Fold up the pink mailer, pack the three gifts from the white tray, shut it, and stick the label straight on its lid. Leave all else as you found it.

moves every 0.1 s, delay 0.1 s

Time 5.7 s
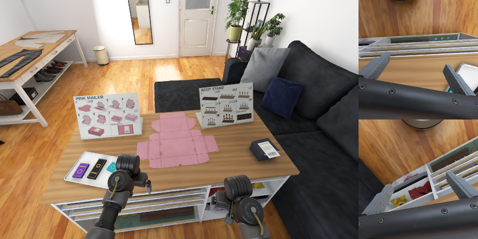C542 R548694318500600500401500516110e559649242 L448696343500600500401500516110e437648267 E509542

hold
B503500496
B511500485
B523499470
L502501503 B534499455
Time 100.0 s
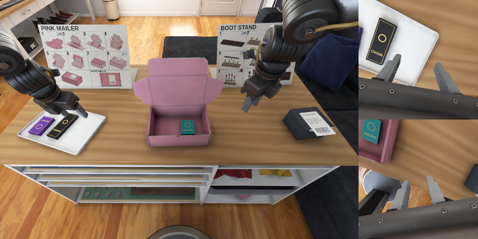C550 R555599345500600509581495559035e602505308 L397621356503597523599499489070e361534295 E500550

L436504507500505500500e484506479
L437504507500506500500e487509483
L437504507501506501500e490512488
L438506507501505501500
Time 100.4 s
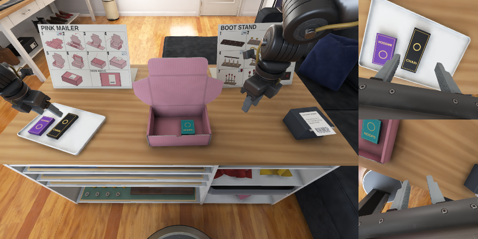C550 R555599345500600509581495559035e602505307 L370622359506597523598499481073e354537286 E500550

L444511506500504501500
L462523505500503501500
L482532503
L496524501
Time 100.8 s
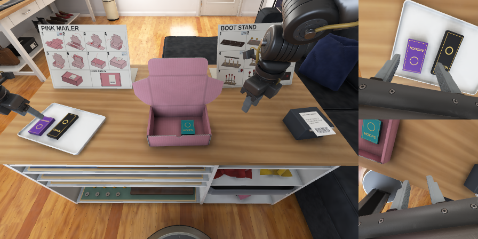C550 R555599345500600509581495559035e602505307 L350630361506597523597499476073e353542286 E500550

L500509500
hold
hold
hold
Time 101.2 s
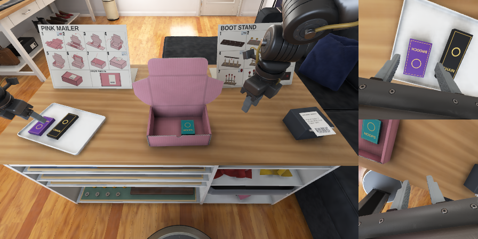C550 R555599345500600509581495559035e602505308 L350634361506597523597500476073e353545287 E500550

L500512499
L500523498
L500528498
L500523500
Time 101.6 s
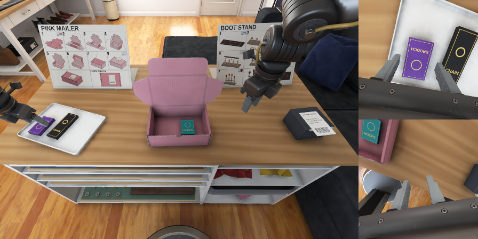C550 R555599345500600509581495559035e602505307 L350640361506597523597500476073e353547287 E500550

L500514500
L500504500
hold
L500499499500500500497
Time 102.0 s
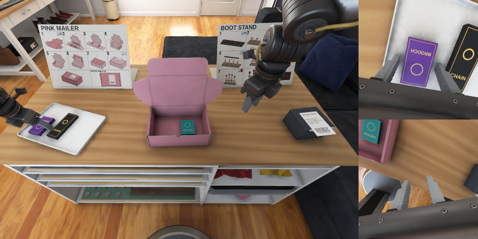C550 R555599345500600509581495559035e602505307 L350645361506597523597500476073e354551288 E500550

hold
L500500500
hold
L500500500500500500497
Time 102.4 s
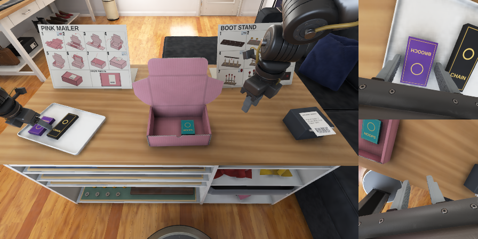C550 R555599345500600509581495559035e602505307 L350645361506597523597500476070e354551288 E500550

hold
L500500500500500500497
hold
L500500500500500500497
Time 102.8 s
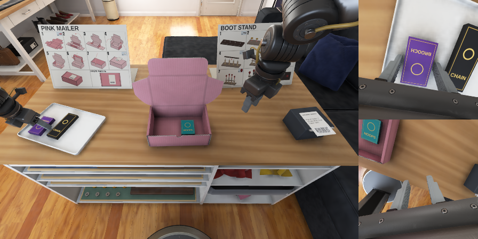C550 R555599345500600509581495559035e602505307 L350645361506597523597500476064e354551289 E500550

hold
L500499500500500500497
hold
L500500500500500500497
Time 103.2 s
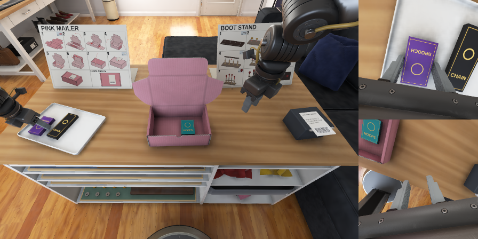C550 R555599345500600509581495559035e602505307 L350645361506597523597500476058e354551289 E500550

hold
L501500500500500500497
hold
L500499500500500500497
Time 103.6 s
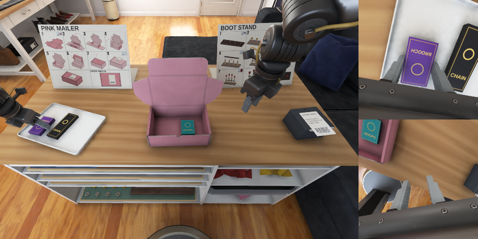C550 R555599345500600509581495559035e602505307 L350645361506597523597500476054e354551289 E500550

hold
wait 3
L500482500
L501464500
L509454500
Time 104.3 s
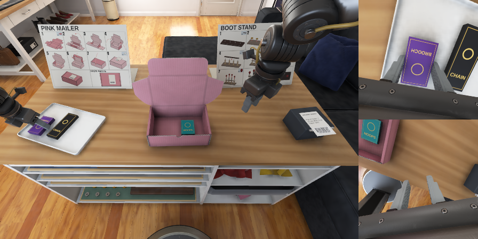C550 R555600345500600509581495559035e602505307 L350640361506597523597500476054e353547287 E500550

L519457498500499500500
L536469497500497500500
L551481495500495500500
L559490493499495500500
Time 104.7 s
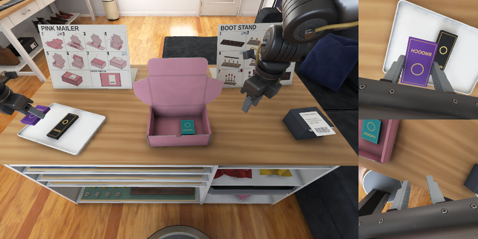C550 R555599345500600509581495559035e602505308 L358626360505597524598500478054e352542285 E500550

L562493493500495500500
L563496493500495499500
L563496493500495499500e515492520
L563495493499495499500e520489525
